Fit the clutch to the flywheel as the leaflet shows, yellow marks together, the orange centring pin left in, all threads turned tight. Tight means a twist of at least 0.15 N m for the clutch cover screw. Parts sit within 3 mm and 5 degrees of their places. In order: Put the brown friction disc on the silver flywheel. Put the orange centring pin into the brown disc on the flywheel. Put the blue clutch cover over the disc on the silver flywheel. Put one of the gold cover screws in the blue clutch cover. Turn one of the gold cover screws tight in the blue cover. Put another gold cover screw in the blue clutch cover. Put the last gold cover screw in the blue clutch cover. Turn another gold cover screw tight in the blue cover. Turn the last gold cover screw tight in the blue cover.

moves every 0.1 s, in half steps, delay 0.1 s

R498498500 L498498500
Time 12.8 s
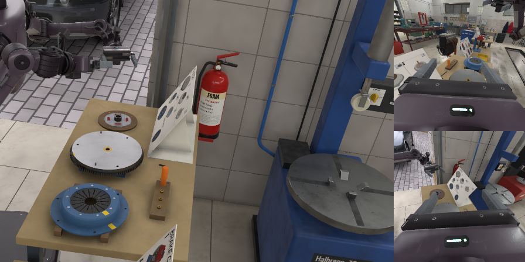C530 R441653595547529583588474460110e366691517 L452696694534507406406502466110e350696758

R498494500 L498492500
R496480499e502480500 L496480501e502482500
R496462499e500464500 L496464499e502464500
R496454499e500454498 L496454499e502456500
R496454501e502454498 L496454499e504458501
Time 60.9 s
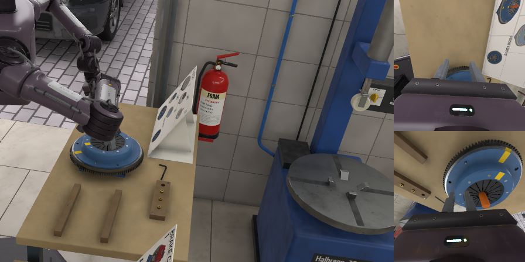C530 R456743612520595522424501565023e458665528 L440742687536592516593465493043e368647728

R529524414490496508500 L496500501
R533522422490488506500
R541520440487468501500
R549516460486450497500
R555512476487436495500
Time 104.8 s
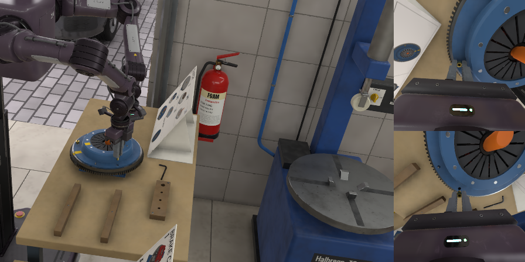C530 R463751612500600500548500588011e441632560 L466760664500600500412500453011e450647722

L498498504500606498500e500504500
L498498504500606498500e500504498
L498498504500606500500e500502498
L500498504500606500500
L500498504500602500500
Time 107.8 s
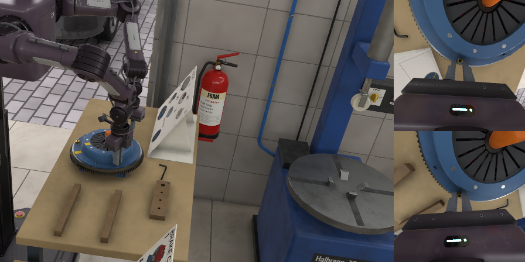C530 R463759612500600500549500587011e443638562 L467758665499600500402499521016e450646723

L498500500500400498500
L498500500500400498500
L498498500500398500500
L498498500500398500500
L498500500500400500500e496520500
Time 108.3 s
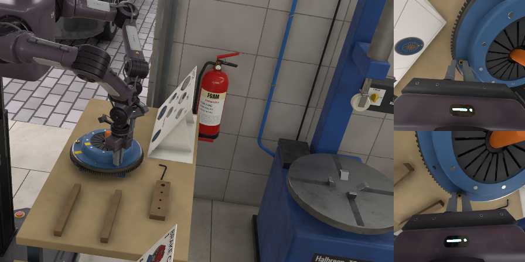C530 R463759612500600500549500587011e443638562 L467758665500600500436500423016e447655728

L498500500500400500500
L498498498500398500500
L496498500502398500500
L498498500500400500500
L498500500500400500500
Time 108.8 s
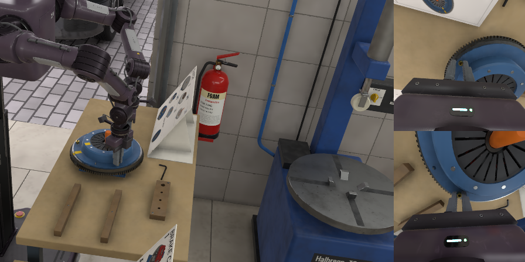C530 R463759612500600500549500587011e443638562 L467758665501600500518500402016e445660729

L498500500500400500500e496516498
L498498498500400500500e504500492
L498498500500398500500
L498498498500404500500e502502496
L496500498500426502500e508490490
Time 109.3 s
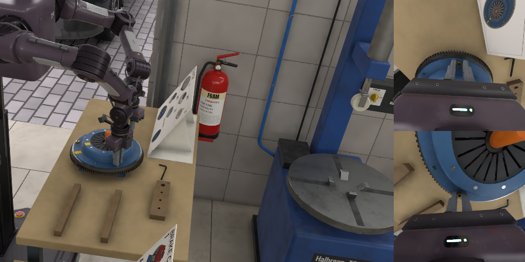C530 R463759612500600500549500587011e443638562 L467758665500600500591500459016e444664730

L494498494500454500500
L496498494500478500500
hold
L498498500
hold
R498502500500504500500 L498500500
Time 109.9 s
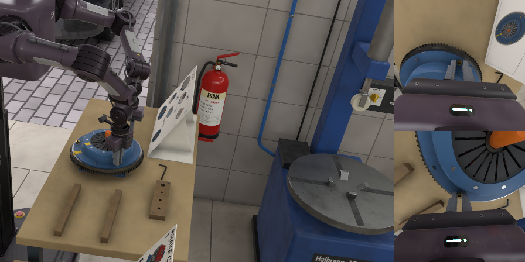C530 R463759612500600500549500587011e443638562 L466758664500600500599500488016e445663729

R498502500500526500500 L498508500
R498502500500554500500 L498514500500500500483
R496502500500580500500 L500510500
R496502500500598500500
R496502500500604500500
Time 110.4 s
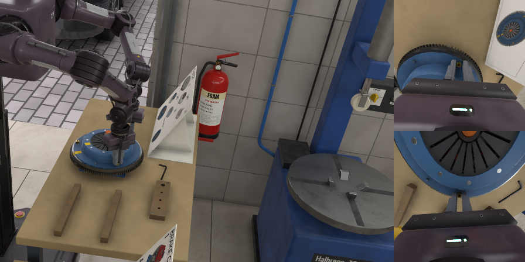C530 R463759612500600500583500555011e442641560 L466760664500600500599500488016e444664729

R496502500500606500500 L496498500500504500500
R496502500500606500500 L498498500500526498500
R496502500500606500500e494526490 L498498500500554498500
R496502500500606500500 L498498500500582500500
R496502500500606500500 L498498500500600500500e513474485
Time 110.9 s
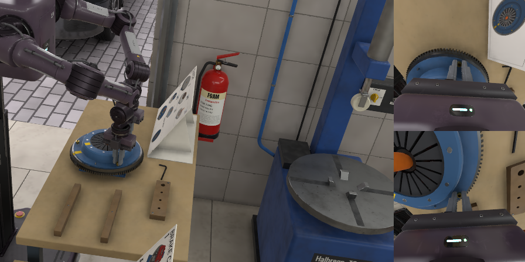C530 R464759612500600499591500459011e440649555 L466760664500600500592500460010e445663729

R494502500502608500500 L498498500500606498500
R494502500502606500500 L498498500500606498500
R494502500500606500500 L498498500500606500500
R494502500500606502500 L498498500500608500500
R494502500500606502500e494522498 L498500500500608500500e511470484
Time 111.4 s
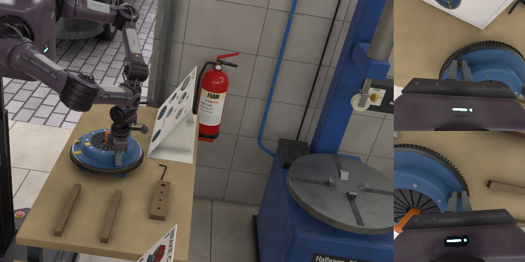C530 R464759612500600500513500401011e437657552 L466760664500600500514500401010e447656726

R494502502500606500500 L496500502500608500500
R494502502500606500500 L496500502500606500500
R494502502502606502500 L496500502500606500500
R494502502502606502500 L498500502500608500500
R494502502500606500500e496516502 L498500502500608500500e503484488
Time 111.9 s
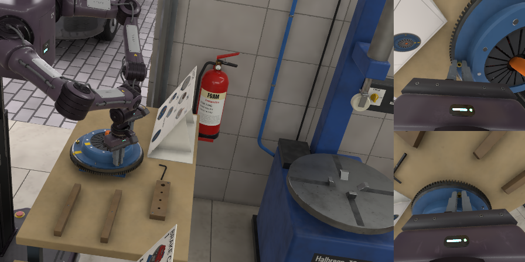C530 R464759612500600501417501445011e433665550 L466760664500600500415500447010e450647721

R494502502500606500500e502500506 L498500504500606500500e504492494
R496502502500606502500 L498500504500604500500e500502500
R496502502500606502500e502502506 L498500504500590500500
R496502502500606500500 L498500502500570500500e502496494
R496502502500606500500e502498504 L498500502500538500500
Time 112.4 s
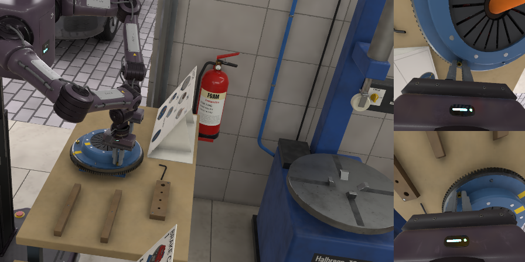C530 R463759612501600500405501532011e433665550 L466760664500600500403500526012e450645721

R496502502502606500500e504496504 L498500500500512500500e496514506
R496502502502606500500e504496504
R496502502500604500500e502500504
R496502502500588500500
R496502502500568500510
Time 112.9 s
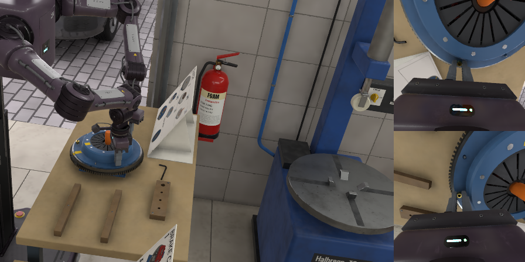C530 R463759612501600499475501597011e434665550 L466760664500600500407500536012e450646721

R498502502502538500506
hold
R498502502500502500500
hold
R496500504
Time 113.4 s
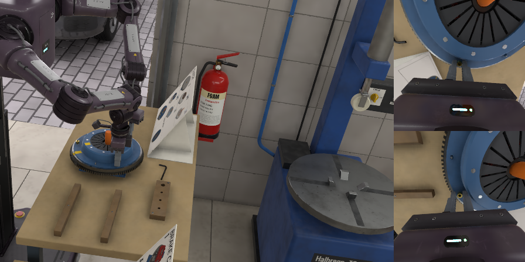C530 R463759612500600499499501600016e433667550 L466760664500600500407500536012e450646721

hold
hold
R500492500500484500500 L498500500500500500510
R502484496502470500500 L498500500500500500504
R502486496502480500500
R498494498500486500500
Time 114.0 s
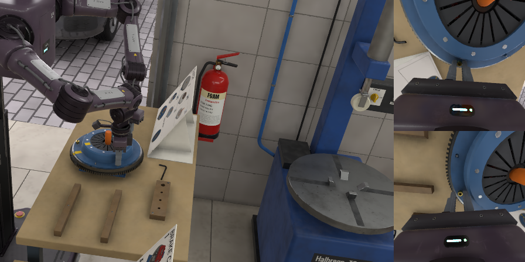C530 R464758611501600500486500599017e433665549 L466760664500600500407500536012e450646721

R498498500500452500500e510484508 L500496502
R498498500500414500500 L500490502
R498498500500398500500 L500478504
R498498500500394500500 L498464504498498500500
R498498500500392500500e512474509 L492454502498486500500
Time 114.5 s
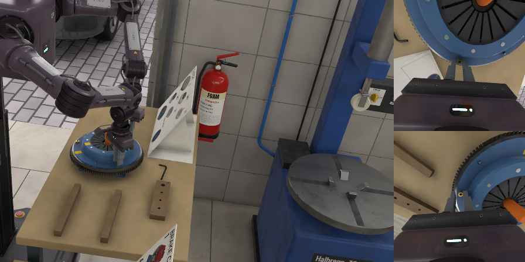C530 R464758611500600500428500569017e434661549 L467757665500600500407500536016e450645722

R498500502500392500500 L484454501500468500500
R498498502500394498500 L470466497502440500500
R498498500500394498500 L458482496502416500500
R498500498500394500500e510476512 L452492494500406500500
R498498500500394500500 L450494494500398500500
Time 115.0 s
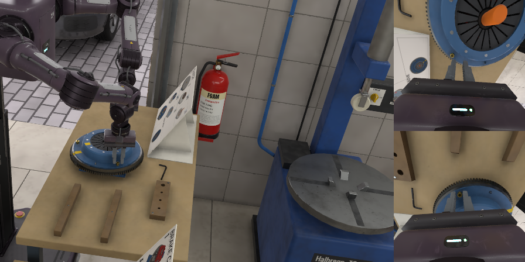C530 R464757611500600500404500473017e437655551 L459748664500600500401500484016e448643728

R498498500500392500500 L448496494500396500500
R498498500500392500500e511472516 L448496492500396500500e498520502
R498498500500394500500 L448496492500396500500
R498498500500394500500 L450496492500396500500e502510492
R498500500500394500500 L452496490500396500500e506502488
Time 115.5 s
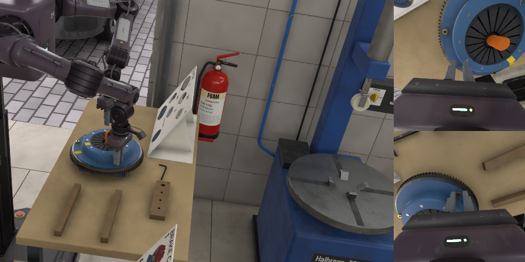C530 R464757611500600500474500403017e440647554 L445747662501600500460500408016e447650730

R500498498500394500500e507482514 L451496486500396502500e505510484
R498498500500394500500e504492508 L457496478500396502500e511502470
R498500500500394500500e500502502 L463496470502396500500e516500455
R498500498502394500500e500502502 L464498463502396500500e518498451
R498500498502392500500e500502500 L462498462500396500500e516492445
